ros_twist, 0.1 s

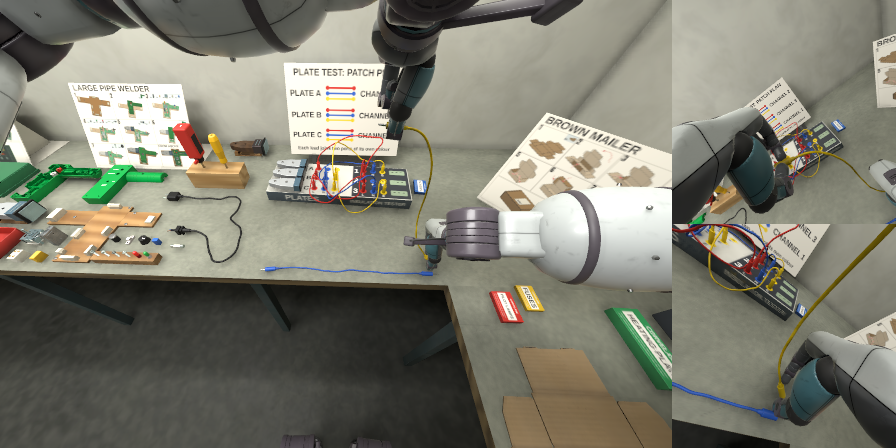R 552 -244 814, -10 -10 -99, 98 -20 -8, 15, tips 21 33 153, 23 83 155, 8 55 93. L 596 -76 1157, 7 4 -100, -100 5 -7, 0, tips 24 -44 132, 28 -68 135, 9 -56 78. Base. Camera 222 3 1353, 63 3 -78, 4 -100 0

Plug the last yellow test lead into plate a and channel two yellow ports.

right_twist: {linear: {x: 0.010, y: 0.006, z: -0.010}, angular: {x: 0.00, y: 0.00, z: 0.00}}
right_gripper: {position: 0.009}
right_thumb: {thumb_x: 0.000, thumb_y: 0.026, thumb_z: 0.000}
right_index: {index_x: 0.005, index_y: -0.031, index_z: 0.000}
right_middle: {middle_x: 0.000, middle_y: 0.000, middle_z: 0.000}
left_twist: {linear: {x: 0.000, y: 0.000, z: 0.000}, angular: {x: 0.00, y: 0.00, z: 0.00}}
left_gripper: {position: 0.000}
left_thumb: {thumb_x: 0.000, thumb_y: 0.000, thumb_z: 0.000}
left_index: {index_x: 0.000, index_y: 0.000, index_z: 0.000}
left_middle: {middle_x: 0.000, middle_y: 0.000, middle_z: 0.000}
cmd_vel: {linear: {x: 0.000, y: 0.000}, angular: {z: 0.00}}
